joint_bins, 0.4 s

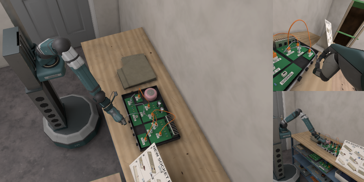R joints 58 45 100 -16 32, 442 -552 114, 43 -9 -90, 12 -98 15, 1, tips 18 35 106, 19 58 108, 7 44 64. Torso joints 649. Base. Camera 324 -1172 1410, 17 53 -83, 95 -31 0

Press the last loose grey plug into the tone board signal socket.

120 137 145 79 188 0 128 128 128 128 128 128 128 128 128 128 128 128 128
